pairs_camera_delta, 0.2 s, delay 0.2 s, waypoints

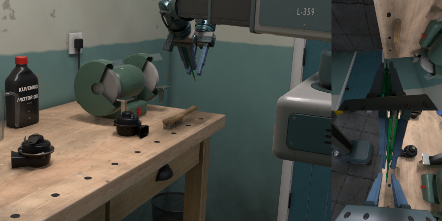R 95 -130 1568, -24 94 -25, -90 -12 42, 24. L 80 -146 1533, 24 64 72, -90 -13 42, 14. Camera 1289, 4 -98 -22

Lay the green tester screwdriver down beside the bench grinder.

R: rotation rx=+0.1 ry=+0.0 rz=+0.0 grip=-24 | L: position x=+0 y=+0 z=+0 rotation rx=-0.5 ry=-0.2 rz=-0.3 grip=-10
